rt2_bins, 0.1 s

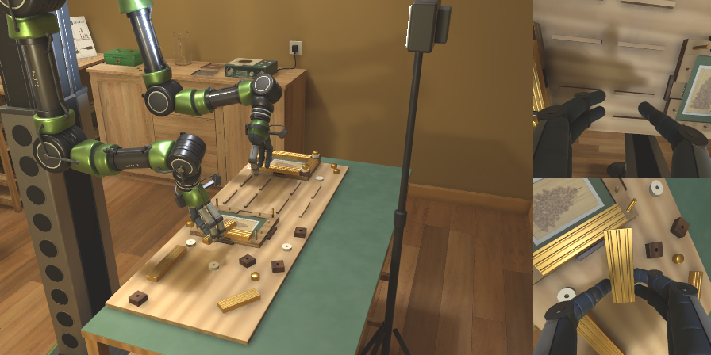R 453 -190 898, 37 2 -93, 78 -55 30, 25, tips 0 -21 145, 12 21 147, -12 21 147. L 485 142 939, 0 0 -100, -10 -100 0, 42, tips 0 30 145, 12 -30 146, -12 -29 146. Camera 888 -1212 1572, -25 87 -43, 96 27 -1

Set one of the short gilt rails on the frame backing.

0 125 135 129 114 121 161 234 128 128 128 128 128 128 128 128 128 128 128 128 128 128 128 169 128 128 128 128 128 128 128 128 128
